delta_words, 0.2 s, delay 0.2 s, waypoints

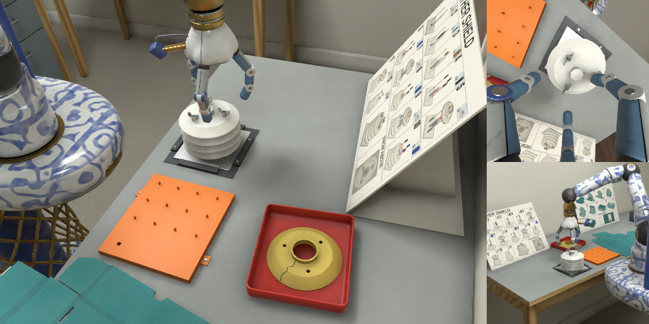R -75 482 683, 1 100 0, 31 -1 95, 87, tips 0 -55 147, 43 25 147, -43 24 147. Base. Camera 614, -4 69 72, 100 6 0

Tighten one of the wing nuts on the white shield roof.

R right 6 down 1 near 3 tipnear 1 ccw 40 tipleft 1 close 33t500515500i483490500m517490500 B500500500
